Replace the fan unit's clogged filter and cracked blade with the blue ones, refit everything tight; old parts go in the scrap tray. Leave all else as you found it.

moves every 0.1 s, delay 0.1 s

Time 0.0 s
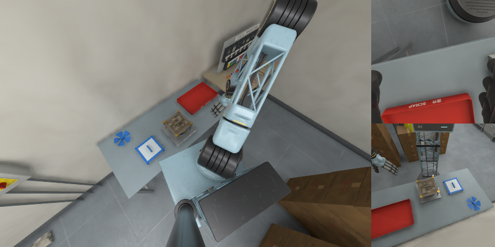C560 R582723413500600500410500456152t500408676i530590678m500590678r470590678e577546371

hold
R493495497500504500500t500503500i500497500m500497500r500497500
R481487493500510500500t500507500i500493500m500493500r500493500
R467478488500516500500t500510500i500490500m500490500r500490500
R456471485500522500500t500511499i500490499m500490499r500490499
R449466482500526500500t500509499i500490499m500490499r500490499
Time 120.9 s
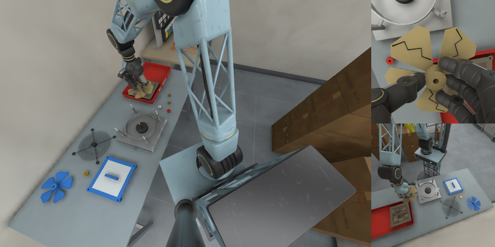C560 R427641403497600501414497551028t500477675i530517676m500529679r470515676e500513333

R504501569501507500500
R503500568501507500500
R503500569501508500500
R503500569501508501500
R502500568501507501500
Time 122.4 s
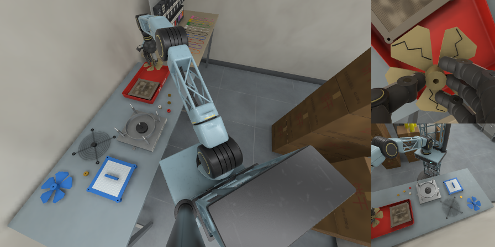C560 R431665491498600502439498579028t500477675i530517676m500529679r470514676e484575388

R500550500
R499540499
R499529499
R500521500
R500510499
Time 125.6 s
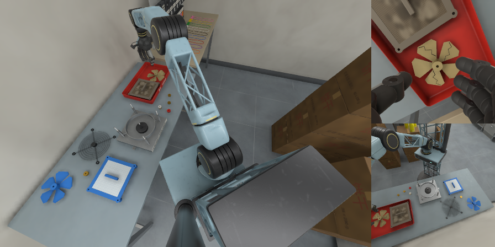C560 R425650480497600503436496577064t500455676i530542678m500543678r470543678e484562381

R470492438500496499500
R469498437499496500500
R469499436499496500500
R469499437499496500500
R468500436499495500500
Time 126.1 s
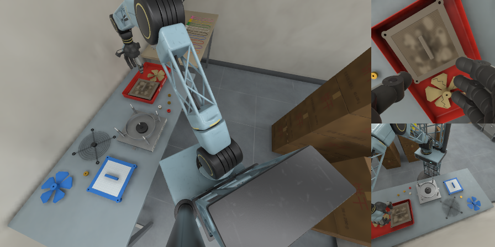C560 R410647448497600503431496572064t500455676i530542678m500543678r470543678e480542363

R469500437499495500500
R470499437500496500500
R470499436500496500500
R469499436499496500500
R469500437499496500500
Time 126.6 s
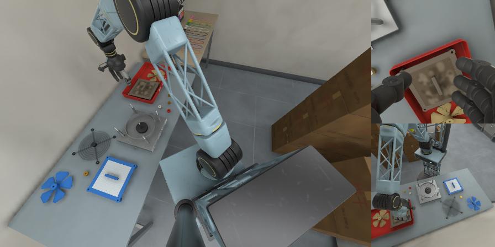C560 R394647416497600503426496567064t500455676i530542678m500543678r470543678e477531347

R469501437499495500500
R469500436500495500500
R469499437500496500500
R469500437500496500500
R469500437499496500500
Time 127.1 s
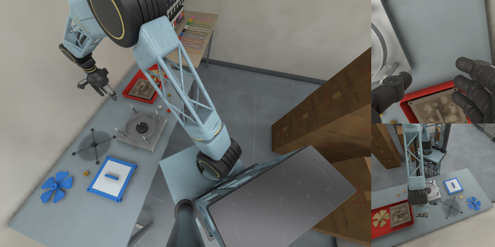C560 R378647384497600503421496561064t500455676i530542678m500543678r470543678e471526333

R470500437499496500500
R469499437499496500500
R469500436500495500500
R469500436500495500500
R470500437500496500500
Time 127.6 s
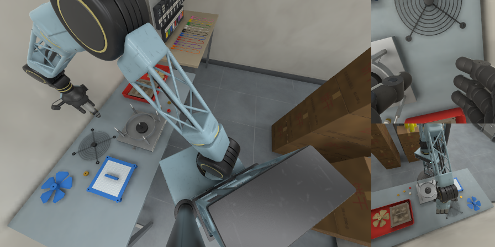C560 R363647351497600502416496555064t500455676i530542678m500543678r470543678e464526321

R470499437499496500500
R469500437499495500500
R469500437500495500500
R470501437500496500500
R470499437500496501500
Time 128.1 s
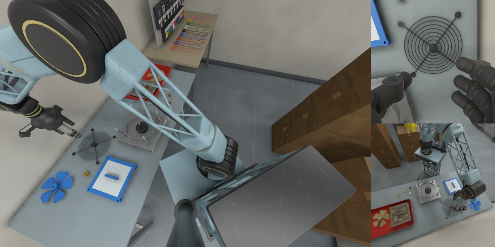C560 R347647319498600502412497548064t500455676i530542678m500543678r470543678e455529309

R469500437500496501500
R469500437500496501500
R469501436499496500500
R470502437499495500500
R470506438500495500500
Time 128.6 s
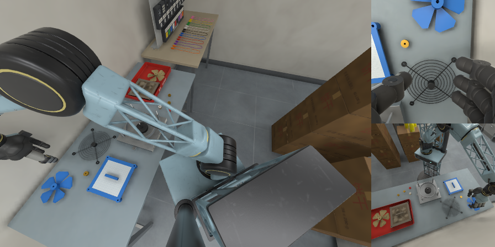C560 R331647287498600501409497542064t500455676i530542678m500543678r470543678e443537296

R472518442500496501500
R475534449500496501500
R482549462500496501500
R487558474500496501500
R493558485499496501500
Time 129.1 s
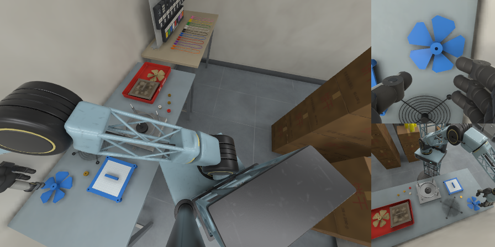C560 R319662261498600502406497535064t500455676i530542678m500543678r470543678e429553283

R497553494499497501500
R499543499499498501500
R500532500
R500520500500499501500
hold
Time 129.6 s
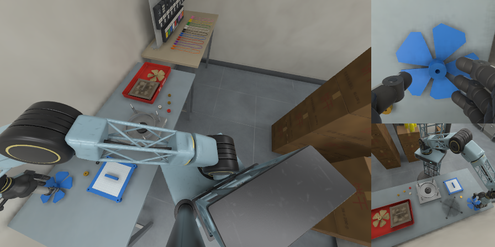C560 R318685258497600501405497531064t500455676i530542678m500543678r470543678e422566281

R501501500
R501499501
hold
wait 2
R501499500
hold
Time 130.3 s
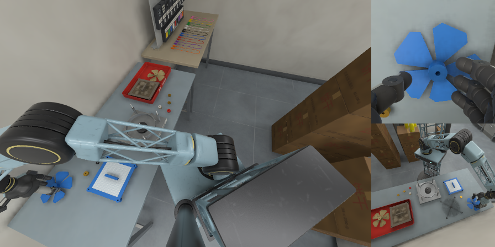C560 R318686258496600501405496530064t500455676i530542678m500543678r470543678e421566281

hold
hold
R497505501t500502500i500498500m500498500r500498500
R495511501t500505500i500494500m500494500r500494500
R496515501t500509500i500491500m500491500r500491500
R498514500t500511500i500489500m500489500r500489500
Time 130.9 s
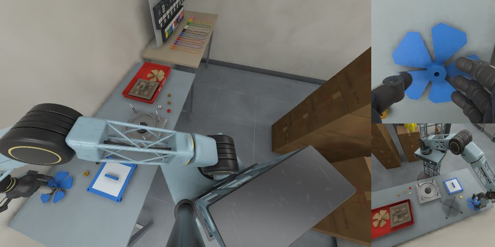C560 R317688258497600501405496530061t500456676i530540678m500541678r470541678e420568280

R500509500500500500500t500512500i500489500m500488500r500489500
R500506500t500512500i500488500m500488500r500488500
Rt500512500i500489500m500488500r500488500
R501502500t500501499i500500499m500499499r500500499
Rt500503498i500501499m500498498r500501499
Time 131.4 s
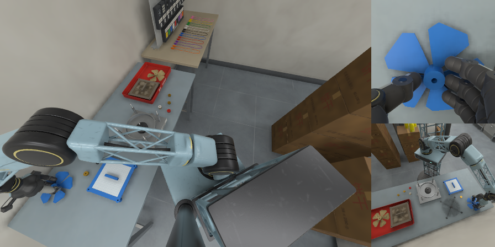C560 R316692258497600501405497530031t500472676i530524678m500526679r470525678e419571280

Rt500507496i500500498m500496497r500500498
Rt500509497i500497499m500494498
Rt500510497i500495499m500492498r500495499
Rt500509498m500491498
Ri500497500m500490498
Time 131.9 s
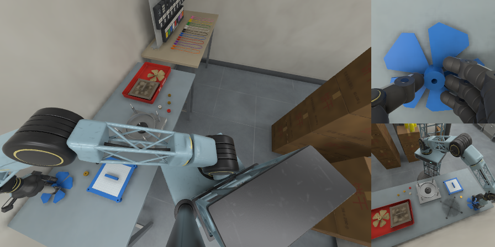C560 R316692258497600501405497530029t500475674i530522676m500527678r470523676e419571280

Rt500506499
Rt500502500i500501501m500492499r500502501
Rt500501500i500502501
R500493500t500504499i500501500m500491498r500501500
R500480500t500506499i500499500r500499500
R500462500t500505499i500499500m500492498r500499500
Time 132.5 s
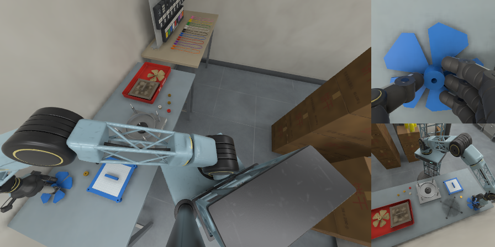C560 R316691258497600501405497530029t500474675i530521677m500527678r470522677e419571280

R501447501t500502500i500501501m500494499r500501501
R503439502t500503499i500502500m500493498
R506435505t500504499i500501500m500492498r500501500
R512435510500500500500t500506498i500499500r500499500
R519437516t500508497i500498499m500491497r500498499
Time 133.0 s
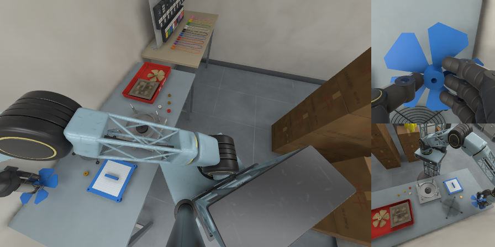C560 R318663260496600501405496530030t500474675i530521677m500527679r470522677e426558281

R528447524t500509497r500497499e532458518
R538459532t500510497i500498499m500490497e537456522
R546475539500500500500m500489497e541456523
R550488542t500510497i500497500m500487497r500498500e542460522
R552496543r500498500
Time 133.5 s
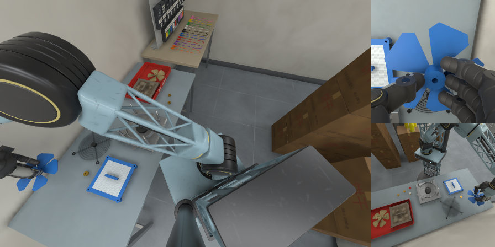C560 R335642274495600501405495530029t500475675i530519676m500528679r470519676e444536290

R552499544m500486496r500498500
R553499544i500498500m500485496r500498500
R553499543501500500500
R552500543
R552500543
